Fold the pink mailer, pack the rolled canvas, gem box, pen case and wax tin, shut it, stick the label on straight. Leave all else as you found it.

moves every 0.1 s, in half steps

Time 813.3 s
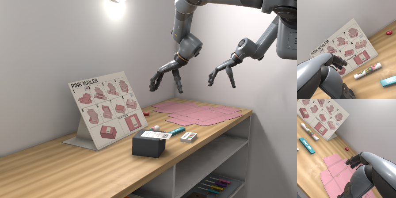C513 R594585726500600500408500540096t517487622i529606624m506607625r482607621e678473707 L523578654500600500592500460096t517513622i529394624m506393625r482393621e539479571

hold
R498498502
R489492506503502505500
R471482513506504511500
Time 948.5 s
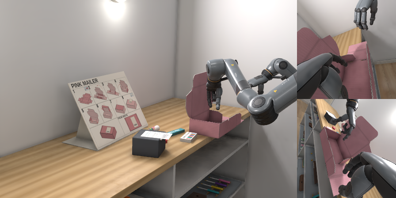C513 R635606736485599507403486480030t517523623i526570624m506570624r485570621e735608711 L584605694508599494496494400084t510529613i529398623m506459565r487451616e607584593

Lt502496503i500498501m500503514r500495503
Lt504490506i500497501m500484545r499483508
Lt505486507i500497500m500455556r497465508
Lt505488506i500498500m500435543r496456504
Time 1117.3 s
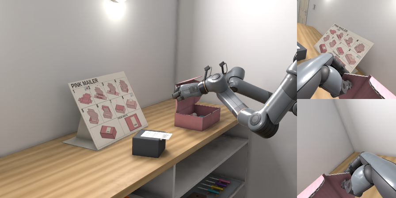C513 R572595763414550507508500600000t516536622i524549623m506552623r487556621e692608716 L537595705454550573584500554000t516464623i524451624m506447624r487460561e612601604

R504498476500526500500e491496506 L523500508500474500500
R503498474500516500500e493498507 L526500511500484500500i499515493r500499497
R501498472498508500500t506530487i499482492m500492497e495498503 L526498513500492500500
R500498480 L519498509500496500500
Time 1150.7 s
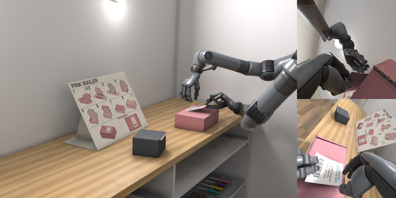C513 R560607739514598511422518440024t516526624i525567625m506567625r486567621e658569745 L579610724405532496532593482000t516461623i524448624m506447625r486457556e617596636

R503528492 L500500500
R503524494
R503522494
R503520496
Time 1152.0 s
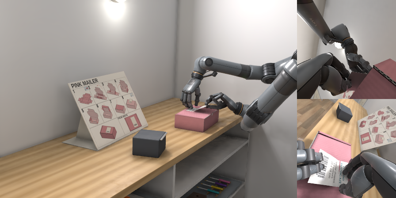C513 R561615737514598511422518440024t516526624i525567625m506567625r486567621e659572744 L579610724405532496532593482000t516461623i524448624m506448625r486457556e617596635

hold
hold
hold
R500506500
R500510500
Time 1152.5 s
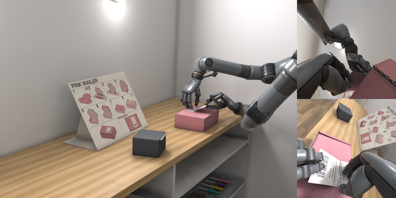C513 R561615737514598511422518440024t516526624i525566625m506567625r486567621e659572744 L579610724405532496532593482000t516461623i524448624m506448625r486457556e617596635

R500514500
R500516500
hold
Ri500504501m500502501
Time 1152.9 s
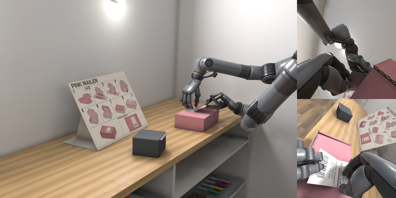C513 R560615737513599510422517440022t516526624i525564624m506565624r486567621e659573743 L579610724405532496532593482000t516461623i524448624m506448625r486457556e617596636

R504516503i500505501
hold
Ri501506501m500503501
Ri501507502
Rm500504502
Ri501508502
Lt501496499m500502499
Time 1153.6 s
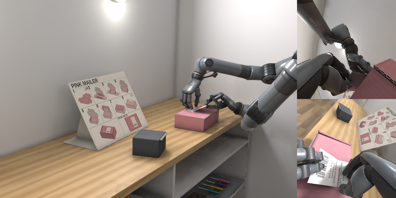C513 R560615737513599510422517440023t516526624i525565624m506566624r486567621e659573744 L579610724405532496532593482000t516461623i524448624m506447625r486457556e617596636

Ri501508502 L500498502t500499500i500501500m500501500
Ri501509502m500504502 L498496502t500501500i500499500m500499500
L495494503t500501500i500498500m500498500e489494502
Ri501510502 L495496503t500502500i500497500m500497500
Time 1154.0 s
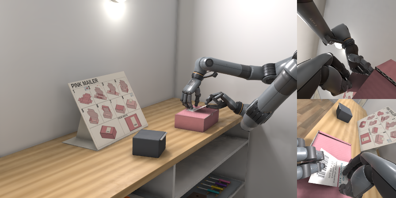C513 R561615737513599511422517440023t516526624i525565624m506567624r486567621e660573744 L579609724405531496532593482000t516463623i524448624m506447625r486457556e616596636

L495496503t500502500i500497500m500497500
Ri501510502 L495496503t500506500i501492500m500493500r500501502
Rm500504502 L495496503t500513499i501487500m500488499r500501505
Ri501511502 Lt501514499r500501505
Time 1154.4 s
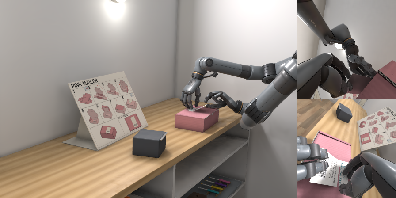C513 R561615737513599511422517440024t516526624i525565624m506567624r486567621e660573744 L578608724405532496532593482013t516469623i525440624m506440625r487458558e616595636

R500518500 L496500501t501513499m500493500r500501505
Ri501511502 Lt501509500r500501505
Lt501505500r500501505
Ri501512502 Lt501502501
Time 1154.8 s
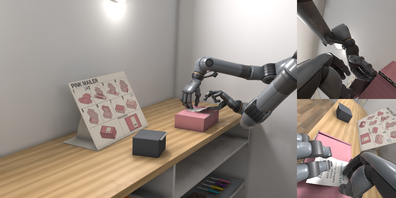C513 R561615737513599511422517440024t516526624i525566624m506567625r486567621e659573744 L578608724405532496532593482032t517482623i525433624m506433625r487459564e616595636

Lt501499501
Lt501497501
Lt501496500
Ri501513502 Lt501495500
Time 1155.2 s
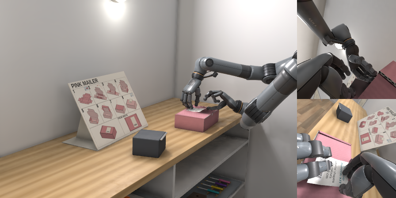C513 R561615737513599511422517440024t516526624i525566624m506567625r486567621e659573744 L578608724405531496532593482032t517481624i525433624m506433625r487459566e616595636

L495502503
L493504503t500496500
L495504503t500497500
R500518500i501514502 Lt500497500
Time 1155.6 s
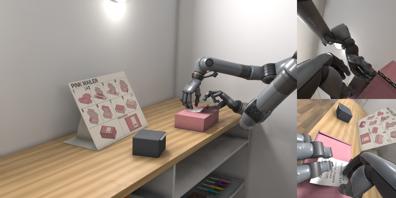C513 R561615737513599511422517440024t516526624i525566624m506567625r486567621e659573744 L578608725405531496532593482028t517477624i525433624m506433625r487459566e616595636

hold
hold
hold
hold
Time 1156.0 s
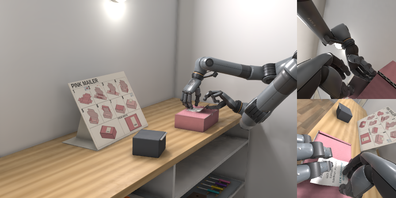C513 R561615737513599511422517440024t516526624i525567625m506567625r486567621e659573744 L578608725405531496532593482026t517475624i525433624m506433625r487459566e616595636

R502516498m500503501
R511514494 Lt500501500
R518512489
R523512488
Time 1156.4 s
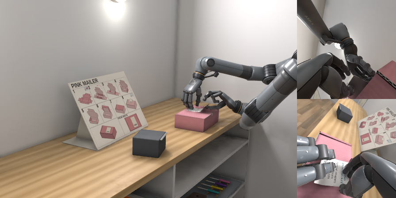C513 R562615736513599510422516440028t516526624i526571625m506570626r486567621e661574745 L577608725405532496532593482026t517476624i525433624m506433625r487459566e616595636

R525512486m500499500
R525512486501500496500i500506501m500498499
R520510489i500502500m500497499 Lt500501500
R513510496i500500501
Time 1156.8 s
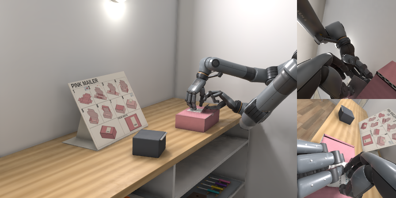C513 R567615733513599510422516440030t516526624i526576626m506568625r486567621e665577746 L578608725405532496532593482027t517476624i525433624m506433625r487459566e616595636

Ri500498500
Ri500496500
Ri500495499
Ri499494499
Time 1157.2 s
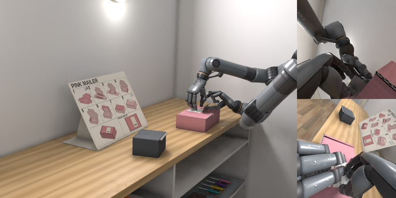C513 R567615733513599510422516440029t516526624i526575626m506567625r486567621e666577746 L577608725405532496532593482028t517477624i525433624m506433625r487459566e616595636

Ri499493499 Lt500499500
Ri499494499
R502510502i500495499
R502512502 L502500500
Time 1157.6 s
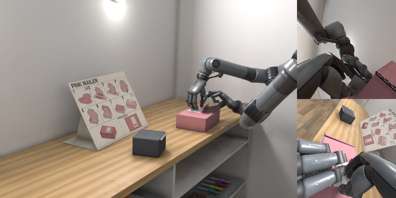C513 R567615733514599510422517440024t516526624i525567625m506567625r486567621e666577746 L577608725405532496532593482028t517477624i525433624m506433625r487459566e616595636

R502512502 L507500497t499499500
R504514503 L514500492
L522500490
L529498485t498496499
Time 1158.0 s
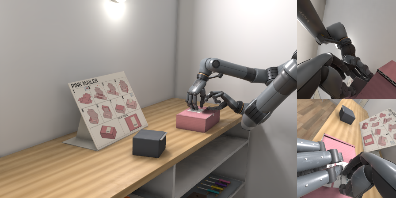C513 R567616733513599510422517440022t516526624i525564624m506565624r486567621e666578746 L580609723405532496532593482031t518480624i525433624m506433625r487459566e616596635

Ri500502501m500503501 L536498482
Ri500505501 L544496480t497493498
Ri501507502m500505502 L552494473t497492498
Ri501508502m500506502 L546488458e520526455
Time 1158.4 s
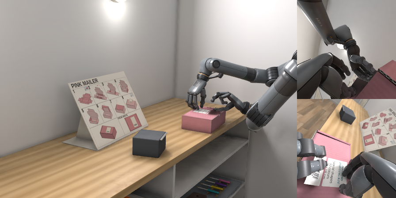C513 R567616733513599510422517440020t516526624i525560623m506565623r486567621e666578746 L588609719405532497532593482030t518480624i525433624m506433625r487459566e617598631

Ri501510503 L517474430t497492498e510532421
Ri501511503m500502501 L482464407503502494500t497494499e503530391
Ri501512503m500499500 L449464397509504483500e510524374
Rm500498500 L429464398516504470500e507510373
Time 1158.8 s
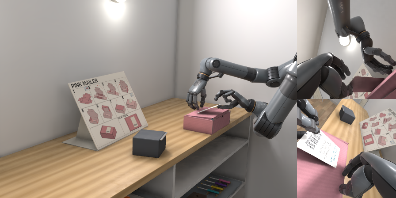C513 R567615733514599510422517440023t516526624i525562623m506569625r486567621e666577746 L588603704406535499535592484023t515472622i525433624m506433625r487459566e620604610

Ri501513503m500498499 L418466400521504461500t500501500
Ri501514503 L427472418521504465500t500502501
Ri501515503 L461484454511504482500
Ri501516503 L488496488503502494500t501503501
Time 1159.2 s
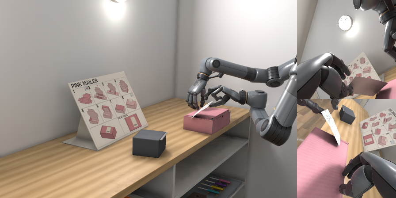C513 R567615733514599510422517440022t516526624i525562623m506567624r486567621e666577746 L573597684419557509557582494024t515474623i525433624m506433625r487459566e619603590

Ri502517503
Ri502518503 Lt502502500
Ri502519503 Lt501502500
Ri502519503 Lt501502500
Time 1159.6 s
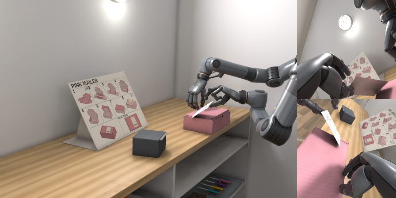C513 R568615734514599510422517440023t516526624i525563624m506567624r486567621e666577746 L574597685419558509557582494027t517476624i525433624m506433625r487459566e620603590

Ri502520503
Ri502521503
hold
R498510498i502521502 L496498501
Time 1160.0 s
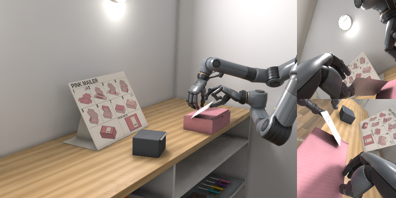C513 R568615734514599510422517440023t516526624i525564624m506567624r486567621e666577746 L574597685419557509557582494028t517477624i525433624m506433625r487459566e620603590

R498496498i502522502 L496490501
R506484491 L496482499
R522480480502504498500i501510500 L498478500
R538478468502506500500i499491499 L500474500
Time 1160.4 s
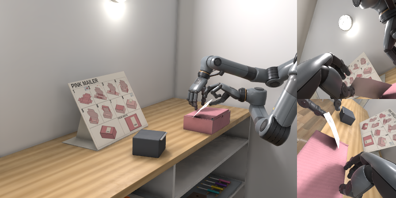C513 R568613732514598510422518440033t516526624i527585626m506567624r486567621e667578747 L573594684419558508558582494028t517477624i525433624m506433625r487459566e619603590

R555482453500508500500i498484499 L504474499
R563486446500510500500i499484499 L502480498
R565490445500510500500 L500490502
R555498453500508500500 L500498502
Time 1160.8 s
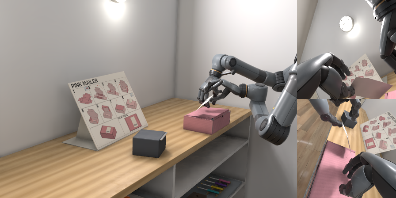C513 R580609722514598510418518446026t516526624i526570625m506567624r486567621e677584748 L573589684419558509557582494028t517477624i525433624m506433625r487459566e619603591

R536516468 L500502500t500499500
R517528483498500498500
R505526493
R500520498
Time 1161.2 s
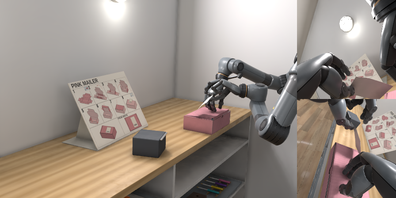C513 R588613716515598509417518448025t516526624i525567625m506567624r486567621e682588747 L573589685419558509557582494027t517477624i525433624m506433625r487459566e619603591

R500516500
R502516502
R500514502
R500512502 L500500500t499500500
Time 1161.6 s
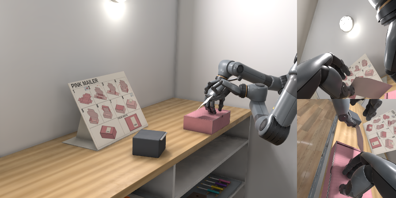C513 R588616716515598509417518447025t516526624i525567625m506567624r486567621e682588747 L573589685419558509557582494027t517476624i525433624m506433625r487459566e619603591

R500508500
hold
hold
hold
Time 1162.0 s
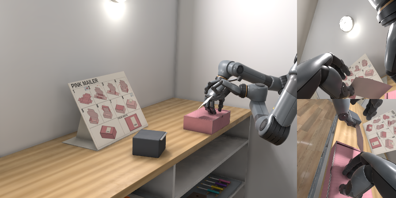C513 R587616716515598509417517447024t516526624i525566624m506567624r486567621e683589747 L573589684419558509557582494027t516476624i525433624m506433625r487459566e619603591

hold
Ri500502500 L500500500t500501500
L502498500
Ri500503501 Lt501501500
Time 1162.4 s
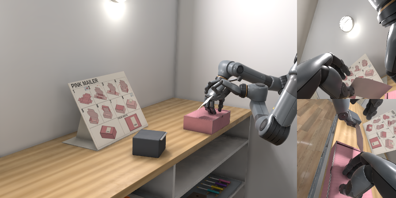C513 R587616716515598509417517447024t516526624i525566624m506567624r486567621e683589747 L573589684419558509557582494028t516477624i525433624m506433625r487459566e619603591

hold
Rm500500501 Lt501500500
hold
Ri500503501 Lt500499500
R499508504i500504501
R492508509
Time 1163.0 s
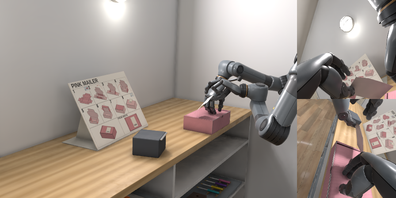C513 R587616716515598509417517447024t516526624i525566625m506567625r486567621e682589747 L573589684419558509557582494027t517477624i525433624m506433625r487459566e619603591

R483508515m500501500
R479508516
R479508516i500505501
R479508516i501506501
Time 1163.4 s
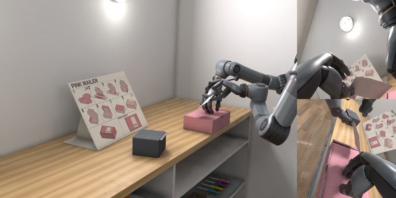C513 R584616718515598509417517447023t516526624i525565624m506566624r486567621e680587747 L574589684419558509557582494027t517477624i525433624m506433625r487459566e619603591

R478508518i501507501m500502501
R476508518 Lt499500500
R481508515i501508502
Rm500503501
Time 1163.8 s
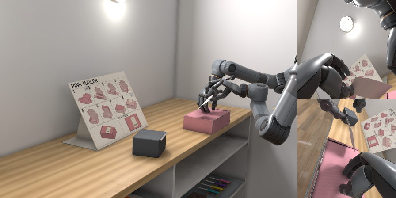C513 R580616721515598509417517447023t516526624i525566624m506566624r486567621e677585747 L574589684419558509557582494027t516477624i525433624m506433625r487459566e619603591

R495510505
hold
Ri501508502
hold
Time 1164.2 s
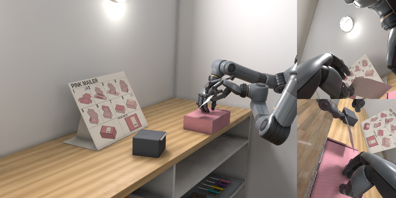C513 R580616721515599509417517447024t516526624i525565624m506567624r486567621e676585747 L574589684419558509557582494027t516477624i525433624m506433625r487459566e619603591

R497502506i501509502
R498480510 Lt501500500
R500460520i501508501 L499502506
R508448536i500498499m500499500 L506500513497498504500e491498515
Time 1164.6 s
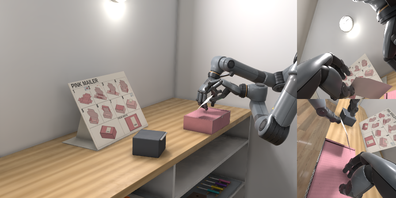C513 R579612723515598509417518447029t516526624i526574626m506569625r486567621e676584748 L573589685419558509557582494027t517477624i525433624m506433625r487459566e619603592

R513446551i499494499 L515500527494498509500
R515450562i499494499 L524502547492500513500
R516454570 L528504560489500514500
R516456572m500499500 L527504564489500516500
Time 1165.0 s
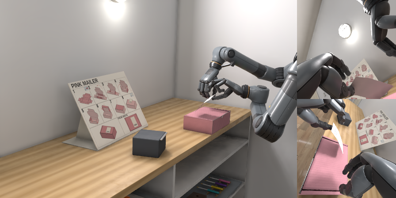C513 R583599738515598509417518447025t516526624i525568625m506568625r486567621e678579753 L578590696413549504549587489027t517477624i525433624m506433625r487459566e618603601

R512462557502500500500 L527504564489500516500
R507478530i500499500 L528506560489498516500
L527508556491498515500t499500500e500494559
L521510553492500511500
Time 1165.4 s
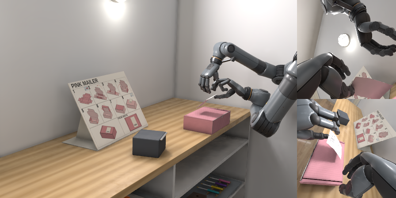C513 R584595744515598510417518448024t516526624i525567625m506567625r486567621e679576756 L584591708408539499538591483027t517477624i525433624m506433625r487459566e618603615

L515514550494502509500
L516518548495502507500
L513514539495500505500
L509508520497500504500
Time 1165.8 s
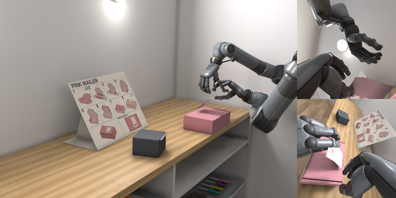C513 R584596744515598510417518448024t516526624i525567625m506567625r486567621e679576756 L587593718406534498533592479027t516477624i525433624m506433625r487459566e620602625

L503502505
R500500498 Lt501500500
hold
hold
